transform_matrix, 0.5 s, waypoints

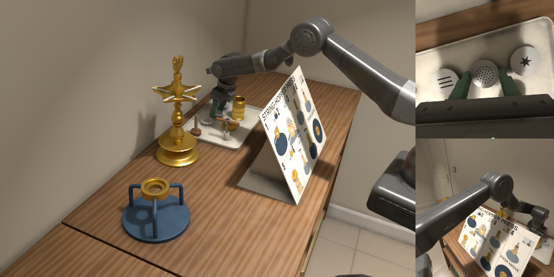R 841 -34 845, 24 3 -97, 9 -100 -1, 51. Base. Camera 6 1057 1596, 53 -66 -54, -76 -65 4
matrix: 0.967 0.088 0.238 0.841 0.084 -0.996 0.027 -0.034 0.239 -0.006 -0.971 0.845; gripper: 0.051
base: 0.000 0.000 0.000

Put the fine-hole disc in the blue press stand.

matrix: 0.967 0.088 0.239 0.798 0.084 -0.996 0.027 -0.004 0.241 -0.006 -0.971 0.952; gripper: 0.045
